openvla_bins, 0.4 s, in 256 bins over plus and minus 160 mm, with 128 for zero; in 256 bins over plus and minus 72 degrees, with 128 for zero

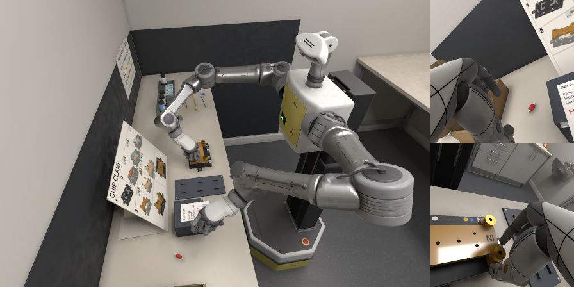R -115 72 1168, 3 74 67, 85 34 -41, 22, tips 14 25 134, 17 79 136, 7 47 75, -11 45 66. L -33 287 797, -27 81 52, 84 -7 54, 34, tips 14 -16 125, 16 -86 127, 7 -47 80, -11 -43 71. Base. Camera 891, -2 -74 -67

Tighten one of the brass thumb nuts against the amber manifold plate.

127 107 119 127 104 106 48 128 128 129 128 126 128 128 128 129 128 127 130 128 128 128 128 128 128 84 128 128 128 128 128 128 128 128 128 128 128 128 128 128 128
